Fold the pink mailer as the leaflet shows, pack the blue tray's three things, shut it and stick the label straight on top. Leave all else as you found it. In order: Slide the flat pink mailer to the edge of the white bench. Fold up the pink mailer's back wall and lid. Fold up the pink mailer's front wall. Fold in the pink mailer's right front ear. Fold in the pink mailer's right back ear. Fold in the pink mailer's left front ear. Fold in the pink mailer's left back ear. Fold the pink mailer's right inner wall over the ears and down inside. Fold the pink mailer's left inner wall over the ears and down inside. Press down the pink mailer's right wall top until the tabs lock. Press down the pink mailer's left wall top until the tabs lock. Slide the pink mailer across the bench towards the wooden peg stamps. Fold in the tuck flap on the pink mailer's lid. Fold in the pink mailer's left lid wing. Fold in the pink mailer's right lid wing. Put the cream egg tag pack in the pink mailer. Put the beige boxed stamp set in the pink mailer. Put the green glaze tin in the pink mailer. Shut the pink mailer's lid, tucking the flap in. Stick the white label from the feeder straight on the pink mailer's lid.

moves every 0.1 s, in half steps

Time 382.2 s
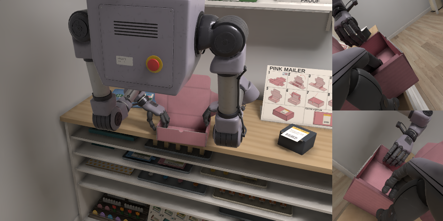C527 R556665545481598504406481528028t515525624i522569625m505567624r487569621l467570609e555630467 L494676558517598490407520533030t515475624i523430625m505430625r487430621l467430610e447631497

L507440500505478511500t500494499i500504499m500501499
L500438503504482508500t500501500i500501500m500501500
Rm500507506 L487440511
L479464512
L480490508
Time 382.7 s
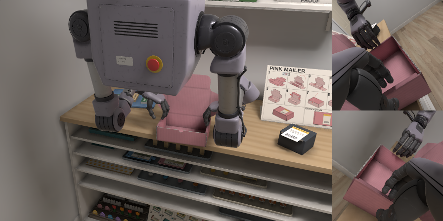C527 R556664545481598504406481528028t515525624i522569625m505567625r487569621l467570609e556630467 L493662560513599494404514523029t515475624i522432625m505431625r487431621l467430610e449631494

Rm500507506 L484510501
Rm500507506 L493516500
Rm500508506 L497518500
L500516500
Rm500508506 L497518500499500502500
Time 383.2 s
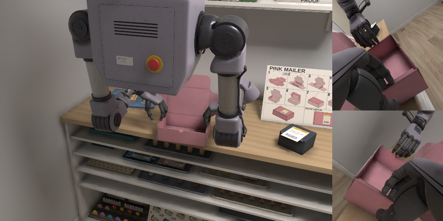C527 R556664545481598504406481528028t515525624i522569625m505568625r487569621l467570609e556630467 L492664560514599494404515523028t515475624i522432625m505433624r487431621l467430610e446631495

L497522498
Rm500509506 L496526499m500497502
L496528499i500499501m500497503
L496528499m500496504
Li500498501
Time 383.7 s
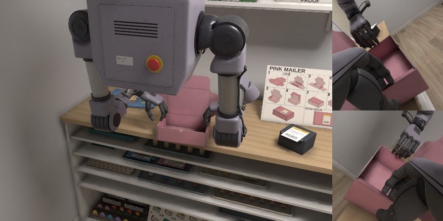C527 R556664545481598504406481528028t515525624i522569625m505568624r487569621l467570609e556630467 L492665560515599494404516524028t515475624i522432625m505433622r487431621l467430610e445631495

Li500498501m500495505
Rm500509506
Lm500494506
Li500497501
R501528496t500499500i500501500m500510506r500501500l500501500 L493524500m500493507
R502512497 L494508501
R501496498t500498500i500502500m500512506r500502500l500502500 L497494500m500492507
